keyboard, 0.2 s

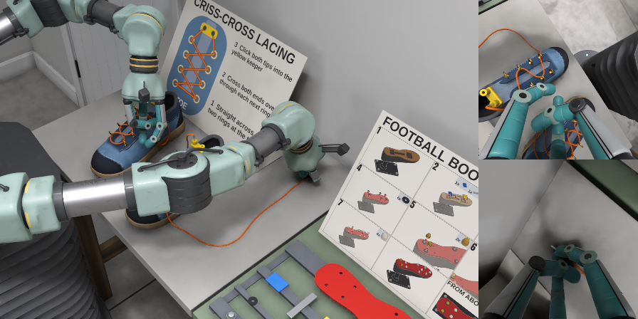R 172 985 976, 27 91 33, -58 42 -70, 7, tips 0 24 111, 5 1 145, -5 1 145. L -208 851 936, -6 88 -47, -77 -34 -54, 22, tips 0 -28 102, 12 -7 147, -12 -7 147. Base. Camera 1000, 0 70 72, 100 0 0

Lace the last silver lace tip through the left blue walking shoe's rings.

R> a5 r16 s6 z7 L> x1
